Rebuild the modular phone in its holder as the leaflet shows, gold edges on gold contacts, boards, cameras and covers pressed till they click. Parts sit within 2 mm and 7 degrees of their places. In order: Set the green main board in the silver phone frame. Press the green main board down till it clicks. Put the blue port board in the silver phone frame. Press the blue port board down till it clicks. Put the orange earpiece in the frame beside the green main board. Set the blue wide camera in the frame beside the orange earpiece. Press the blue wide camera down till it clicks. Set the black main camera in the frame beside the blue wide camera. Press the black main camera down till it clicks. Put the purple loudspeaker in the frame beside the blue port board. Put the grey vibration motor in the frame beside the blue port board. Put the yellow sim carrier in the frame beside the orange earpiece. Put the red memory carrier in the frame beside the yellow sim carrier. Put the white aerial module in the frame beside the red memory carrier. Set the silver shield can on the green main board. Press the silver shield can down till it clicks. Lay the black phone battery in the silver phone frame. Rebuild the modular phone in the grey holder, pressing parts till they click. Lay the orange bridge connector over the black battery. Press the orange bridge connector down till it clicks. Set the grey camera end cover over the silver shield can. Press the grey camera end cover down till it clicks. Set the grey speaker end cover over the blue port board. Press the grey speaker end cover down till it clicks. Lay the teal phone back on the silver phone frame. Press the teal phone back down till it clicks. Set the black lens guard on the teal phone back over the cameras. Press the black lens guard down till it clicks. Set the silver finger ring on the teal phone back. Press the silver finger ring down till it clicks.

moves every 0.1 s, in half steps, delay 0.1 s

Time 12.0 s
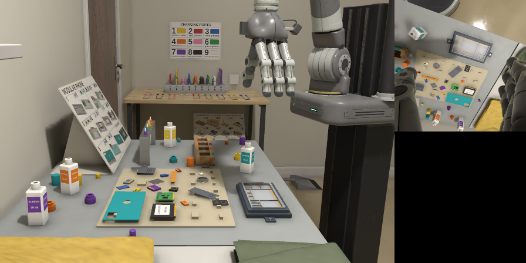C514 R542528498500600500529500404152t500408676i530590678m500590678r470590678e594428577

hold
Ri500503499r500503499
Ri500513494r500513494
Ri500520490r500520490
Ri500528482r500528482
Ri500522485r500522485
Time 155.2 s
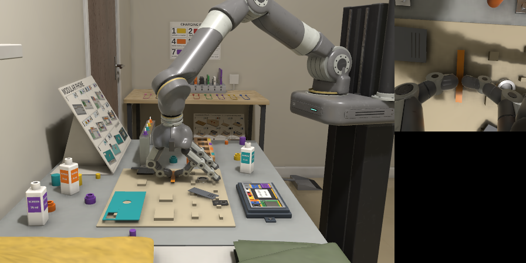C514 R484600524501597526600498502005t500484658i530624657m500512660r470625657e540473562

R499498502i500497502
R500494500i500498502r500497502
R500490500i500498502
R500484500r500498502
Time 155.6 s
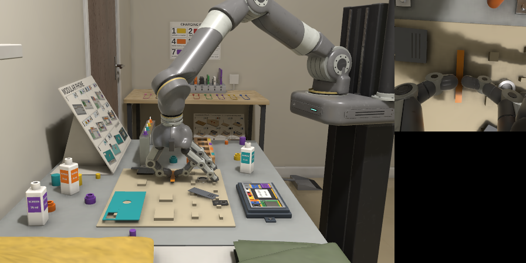C514 R484599524501597526600498502005t500484658i530620661m500512660r470619661e540473562

R500478500
R500472500
R500476500
hold
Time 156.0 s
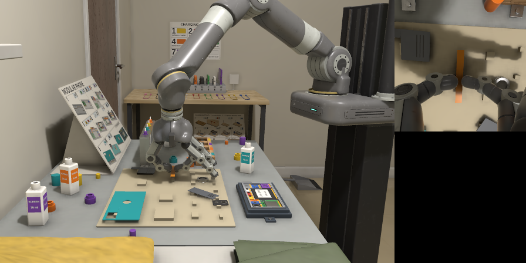C514 R484595524501597526600498503005t500484658i530618662m500512660r470618662e541470562

hold
hold
R519494491
R541490476
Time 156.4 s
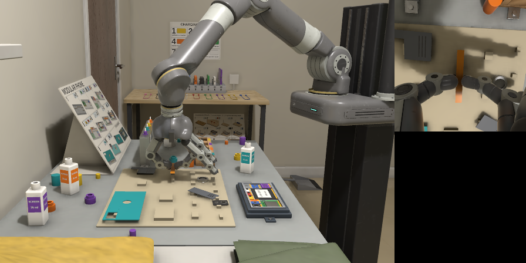C514 R484593524501597526600498502005t500484658i530618662m500512660r470618662e541470563

R569490458
R589494447
R600496441
R604498436
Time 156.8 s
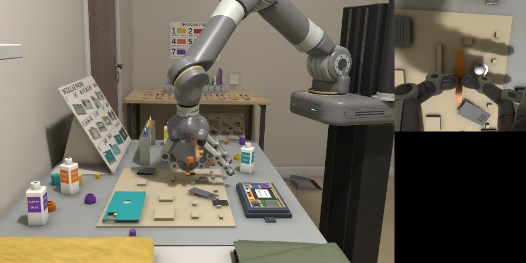C514 R501591514501597526600499502005t500484658i530618662m500512660r470618662e549464557

R609500436
R608502438
R605504439
R598504440
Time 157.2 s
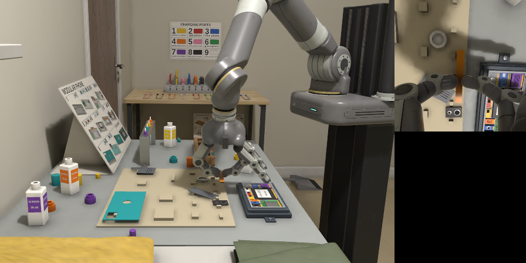C514 R524592500500597526600499502005t500484658i530618662m500512660r470618662e557461549

R586506448
R570510459
R546516474
R523518486
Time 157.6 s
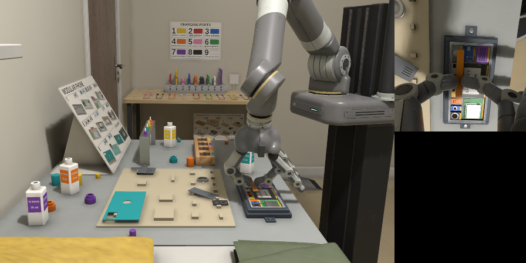C514 R540593490501597526600499502005t500484658i530618662m500512660r470618662e561462543

R509512495
hold
hold
hold
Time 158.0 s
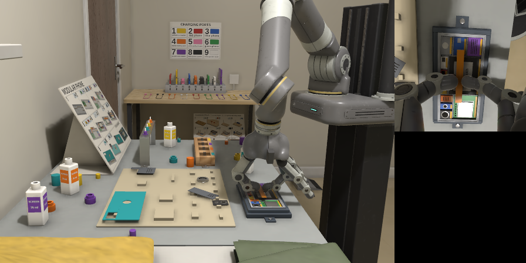C514 R543596488501597526600498502005t500484658i530618662m500512660r470618662e562463541

R500504500
R500506500
R498506499
R498504499
hold
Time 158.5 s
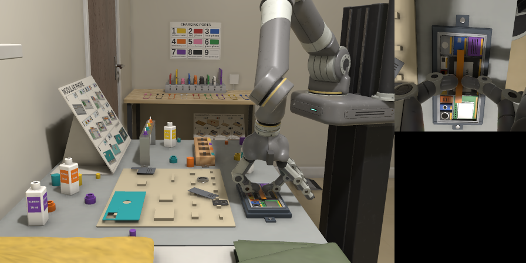C514 R543597487501597526600498502005t500484658i530618662m500512660r470618662e561464541

hold
hold
R500500500t500501500
Rt500499500m500499500
Rt500498500m500502500
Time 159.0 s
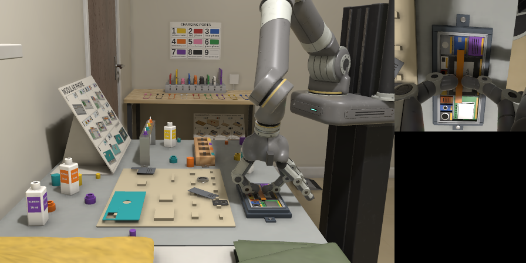C514 R543597487501597526600498502005t500484658i530618662m500512660r470618662e561464541

Rt500497500m500503500
Ri500501499m500505500r500501499
Ri500504497r500504497
Ri500505496r500505496
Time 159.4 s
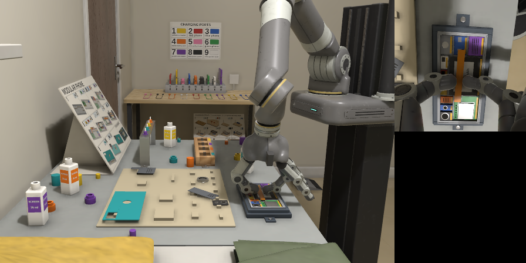C514 R543597487501597526600498502010t500482658i530618662m500515660r470618662e561464541

Ri500504496r500504496
Ri500502498r500502498
R500496500i500502498r500502498
R500490500i500503497
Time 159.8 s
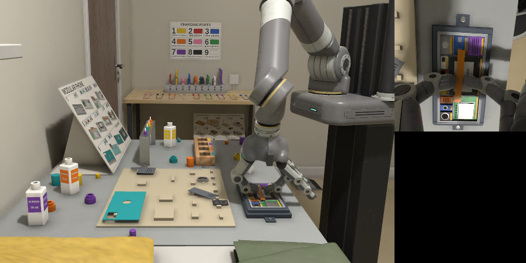C514 R543597487501597526600498502012t500481658i530621660m500517660r470623658e561464541

R502484501i500505496
R501486503
hold
Ri500501499
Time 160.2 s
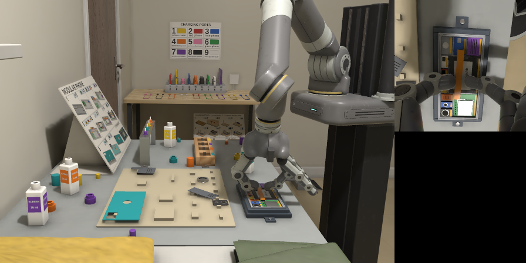C514 R543594488501597526600498502013t500481658i530624657m500517660r470624657e562463542

hold
hold
R501498487491500500500
R500496474482500501500
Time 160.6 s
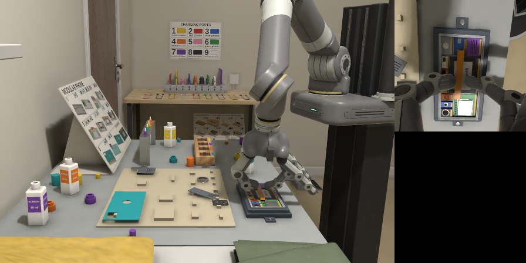C514 R543594486501597523600499503013t500481658i530625657m500517660r470624657e562462542

R501498468474500500500
R501502463470500500500
R501506468473500501500
R501510477482500501500
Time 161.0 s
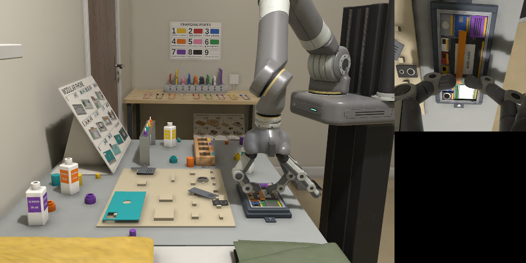C514 R543594479500600506600500503013t500481658i530625657m500517660r470624657e560460546

R501512487489500500500
R500512496
R500508500
R502504501
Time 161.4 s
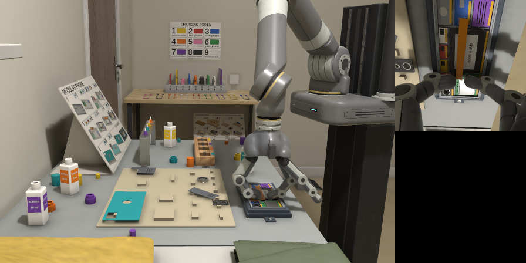C514 R543597477500600500600500502013t500481658i530625657m500517660r470624657e559460547

R504502502
R506500502
hold
R504500500
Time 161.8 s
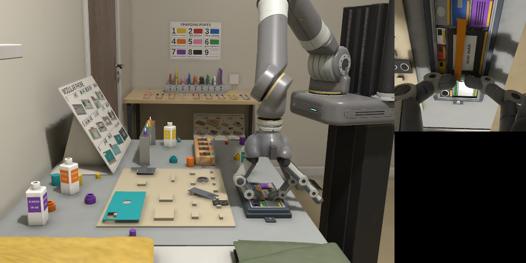C514 R544597477500600500600500503013t500481658i530625657m500517660r470624657e559460547

hold
hold
R497498501
R496496500
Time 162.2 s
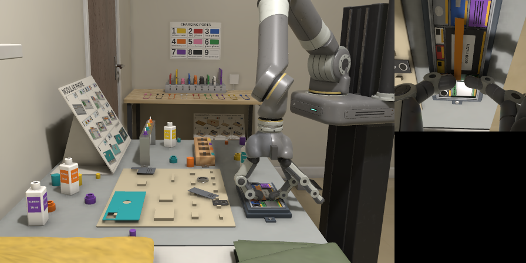C514 R544597477500600500600500503013t500481658i530625657m500517660r470624657e559460547

R496492500
R498486504
R500484515
R497484531
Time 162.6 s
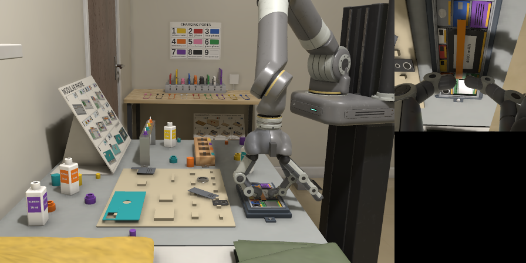C514 R544595478500600500600500503013t500481658i530625657m500517660r470624657e560458549

R494490554
R494496569
R493500571
R493502562
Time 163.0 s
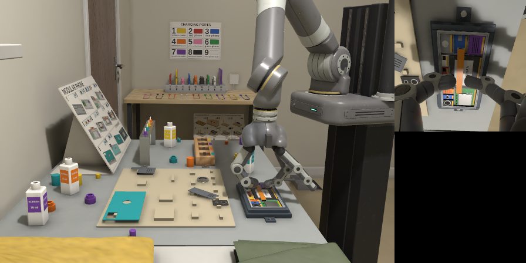C514 R543594492500600499600500503013t500481658i530625657m500517660r470624657e560452557

R495508546
R498514530
R498514514
R500512504
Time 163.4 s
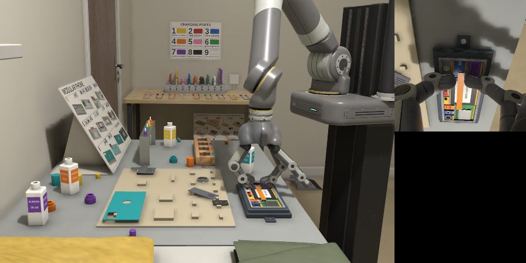C514 R542596499500600500600500503013t500481658i530625657m500517660r470624657e560451560

R500508500
R500504500
R498502499
R496500500
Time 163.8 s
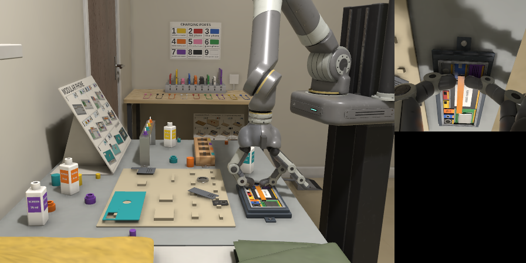C514 R542597499500600500600500503013t500481658i530625657m500517660r470624657e559452560

R496500500
hold
R498500499
hold
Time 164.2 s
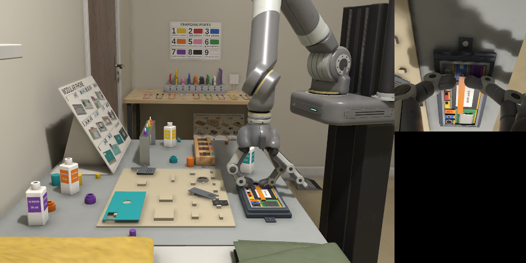C514 R541597499500600500600500503013t500481658i530625657m500517660r470624657e559452560

R502498501
R506498501
R504492500
R500484500
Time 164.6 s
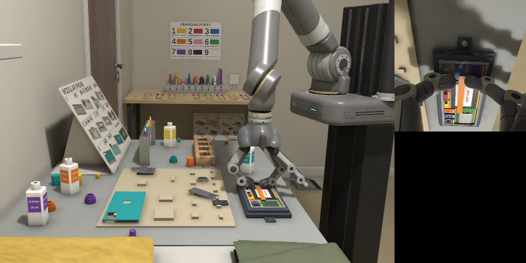C514 R542597499500600500600500503013t500481658i530625657m500517660r470624657e559452560

R499478502
R499476502
R500484500
hold
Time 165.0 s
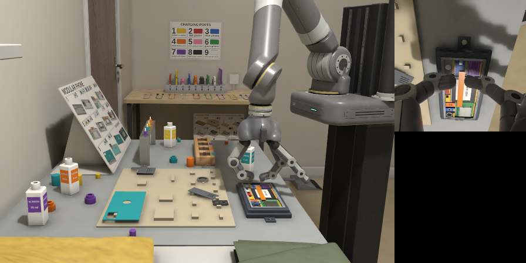C514 R542592499500600500600500503013t500481658i530625657m500517660r470624657e560449562

hold
R512500488502500496500t500496500m500504500
R523498473501500494500t500489501m500511500
R530502461500500491500
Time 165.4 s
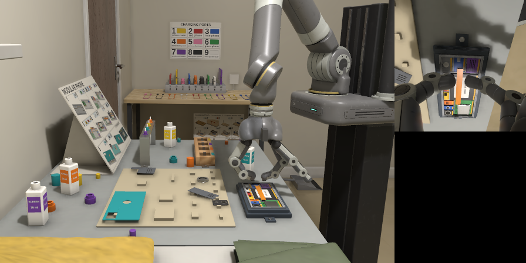C514 R544592497502600500600498503016t500479658i530625657m500519660r470624657e560450561

R534508458500500489500t500492500
R526514465501500492500
R519518478500500496500
R508516491499500497500
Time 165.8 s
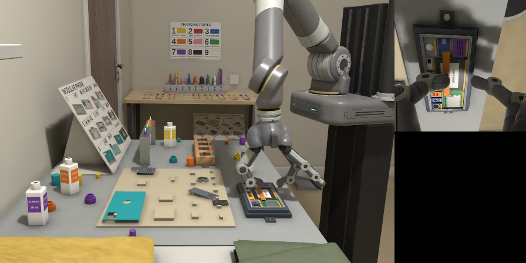C514 R550594489508600501600492503034t500471658i530625657m500528660r470624657e558454557

R502514496
R500518500
R502524501
R503530503
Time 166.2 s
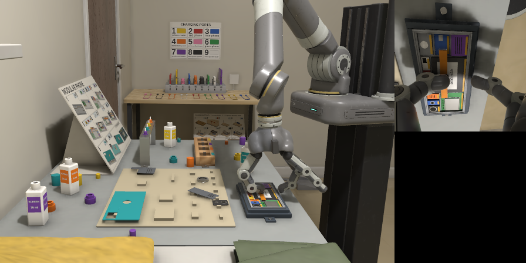C514 R550597488508600500600492502033t500471656i530625657m500528660r470624657e557456555

R504534502t500498503
R506532502t500497506
R507530503t500496508
Rt500495508
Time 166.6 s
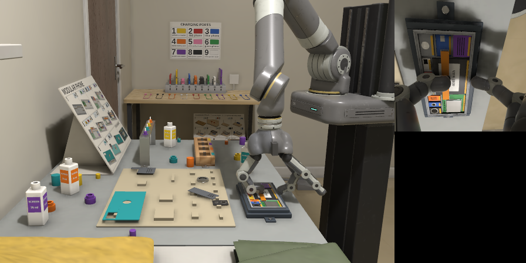C514 R549598488506600499600494502032t500473652i530625657m500528659r470624657e557457554

R507526503t500494509
R507506503t500493510
R507484503t500493510
R506484502t500493509
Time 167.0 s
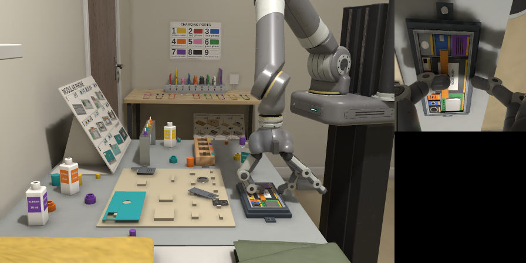C514 R550597488507600500600493502034t500471657i530625657m500528660r470624657e558456554

hold
Rt500498502
R497500501t500499500
Rt500499499
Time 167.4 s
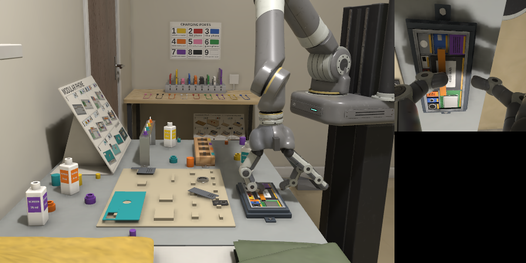C514 R551595488508600500600492503037t500467663i530625657m500528660r470624657e558455556

Rt500500498
R500504500t500501497
R500506500t500502497
R500508500t500502497
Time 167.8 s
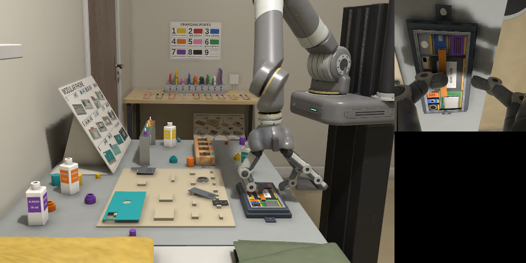C514 R550596488509600500600491503037t500468660i530625657m500528660r470624657e557456556

R502510501t500502498
R502508501
Rt500501499
Rt500501500
hold
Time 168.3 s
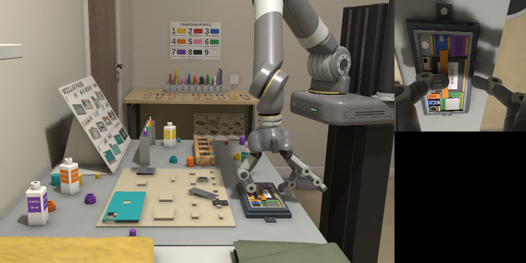C514 R550597488508600500600492502035t500470657i530625657m500528660r470624657e557456555

hold
R504498502
R504492502
Rt500500501
hold
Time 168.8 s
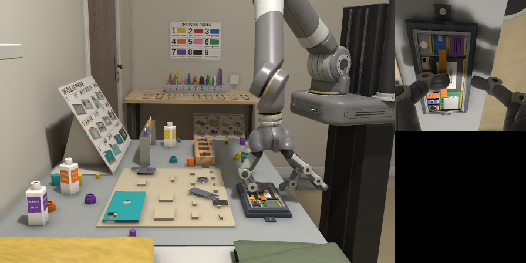C514 R550596488508600500600492503034t500470657i530625657m500528660r470624657e557456556

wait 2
R500500500
R500502500
R500508500
R500510500
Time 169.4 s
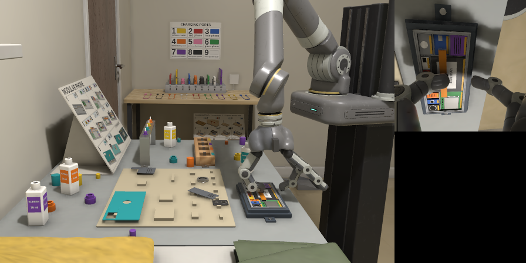C514 R550596488509600500600491503035t500470658i530625657m500528660r470624657e557456556

hold
hold
R502494501t500499501
R502484501
R500472500
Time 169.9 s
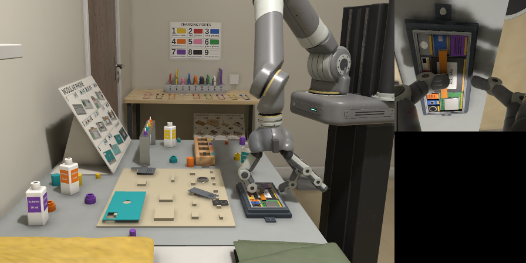C514 R550596488508600500600492502034t500470658i530625657m500528660r470624657e557456555

R500468500
R500478500
hold
hold
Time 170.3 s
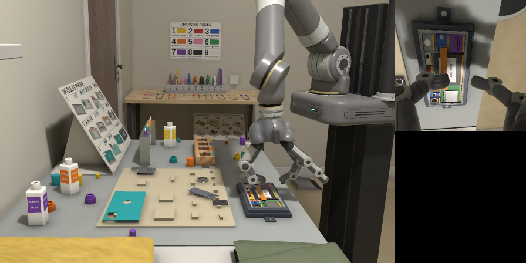C514 R550591488508600500600492502035t500470658i530625657m500528660r470624657e559453558

hold
R500508500t500498500m500501500
R502516501
R502520501
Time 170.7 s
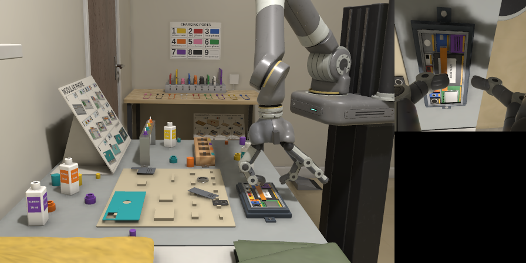C514 R550592488509600500600491503036t500469658i530625657m500528660r470624657e558453557

R502520501m500501500
R500518500
R498516499
R500518500
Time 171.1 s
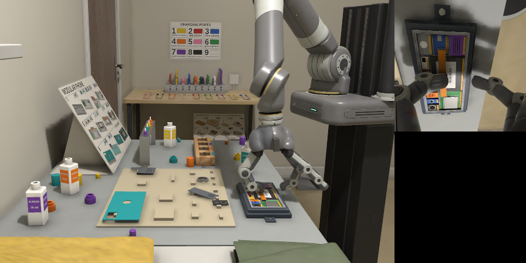C514 R551596488509600500600491503038t500469658i530625657m500529660r470624657e557456555

R502524501
R502528505
R503532508t500498503
R502528505t500497505
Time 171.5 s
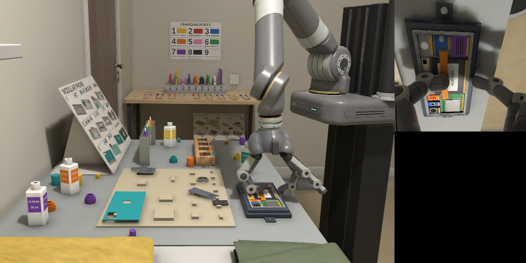C514 R550598488507600499600493502035t500471654i530625657m500529660r470624657e557457554

R502526501t500496506
R505526498t500495507
R509526495t500494508
R514526497t500493509
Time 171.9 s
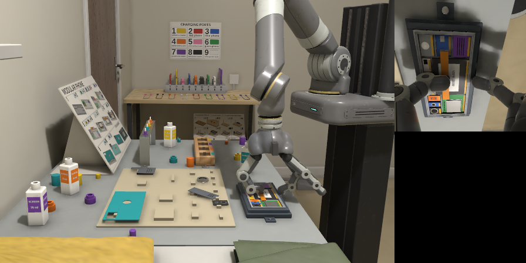C514 R549598488506600500600494502035t500472653i530625657m500529659r470624657e557457554

R514526502
R512530503t500492510
R506534502t500492510m500500501
hold
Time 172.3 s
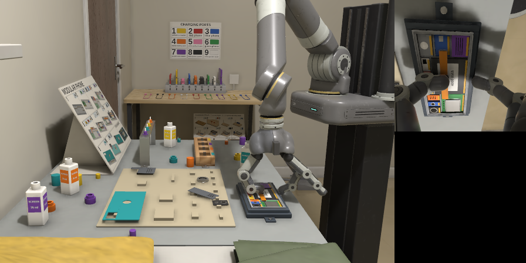C514 R550598488505600499600495502035t500471654i530625657m500529660r470624657e558456554

R506530501t500491511
R508508501t500490511m500500501
R508488501t500490512
R504488502t500490509
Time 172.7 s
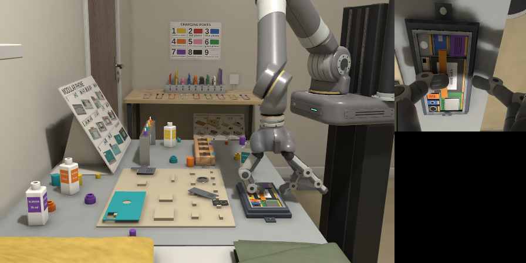C514 R551596488506600500600494502038t500468660i530625657m500529661r470624657e558456554

Rm500500499
R496502500t500495502
Rt500496500
Rt500497499
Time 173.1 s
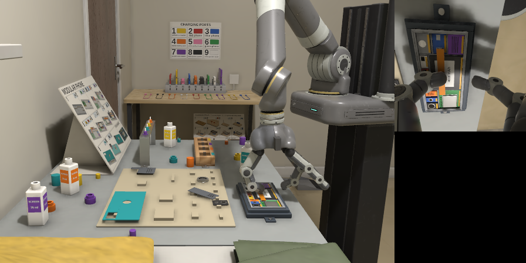C514 R551595488508600500600492503041t500465664i530625657m500529660r470624657e558455556

R497502501t500498498
Rt500499497
Rt500501497
Rt500504496
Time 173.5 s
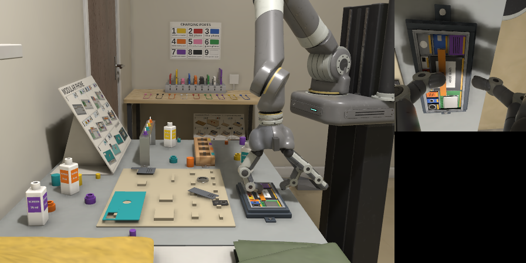C514 R551595488508600500600492503043t500463662i530625657m500529660r470624657e557456556

Rt500504497
hold
Rt500502499
R500504500
R500506500
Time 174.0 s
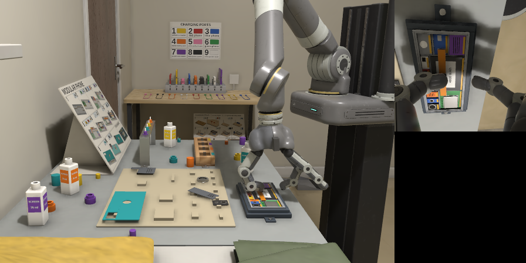C514 R551595488509600500600491503039t500467658i530625657m500529660r470624657e557456556

R500508500
R500510500
hold
R502504501
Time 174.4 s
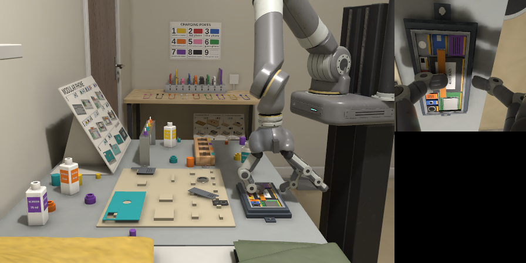C514 R550597488508600500600492502038t500468657i530625657m500529660r470624657e557456555

hold
hold
R488488508498506499500t500493503m500507502
R470474520498516499500t500492503
R438470536497532501500t500494502
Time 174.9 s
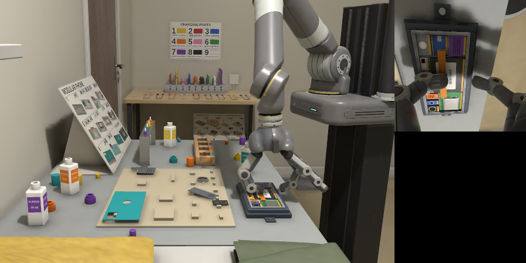C514 R549595489508600499600492499043t500466659i530625657m500532661r470624657e557454558

R413478549495548502500m500502501
R398486558494556504500
R392490562494558504500
R390492561495558507500
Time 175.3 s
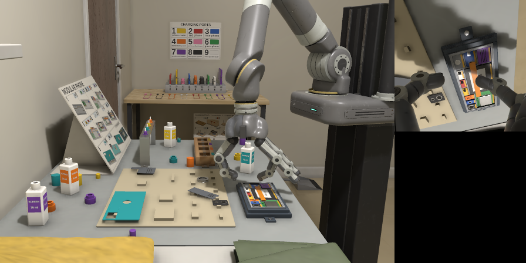C514 R532591498505600494595493469051t500462660i530625657m500536662r470624657e556451566

R389494561497560507500
R390496561497560507500
R390498561497560507500
R392500562499560508500
